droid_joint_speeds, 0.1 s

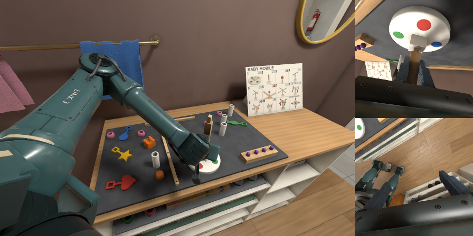R joints 149 55 -120 100 -56 100 11, 399 -287 1200, 7 4 -100, 50 -86 0, 110. L joints 105 32 -123 128 -144 75 -66, 470 117 933, 72 2 -69, -4 100 0, 21. Torso joints 383. Base. Head 28 36. Camera 106 41 1327, 72 38 -58, 47 -88 0

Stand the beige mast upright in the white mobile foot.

[0.00, 0.01, 0.00, 0.01, 0.00, 0.00, 0.00, 0.00, -0.05, -0.03, -0.02, 0.00, -0.06, 0.03, 0.05, 1.00, 0.000, 0.000, 0.000, 0.00, 0.00, 0.00]
